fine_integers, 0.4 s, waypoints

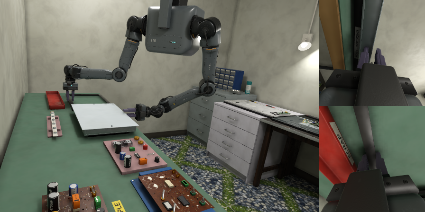R 246 -639 24, 0 0 -100, -87 50 0, 23. L 264 -106 53, 86 -50 0, 0 0 100, 20. Base. Camera 1191 663 414, -84 -49 -24, -52 84 11
24639,-63853,2398,-15716,27189,-36,2305,26360,-10574,5344,14099,8116,8134,2000,0,0,0

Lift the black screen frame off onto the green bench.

24639,-63853,2398,-15745,27182,-9,3405,26307,-10501,5304,14108,8120,8135,0,-6,48,-3
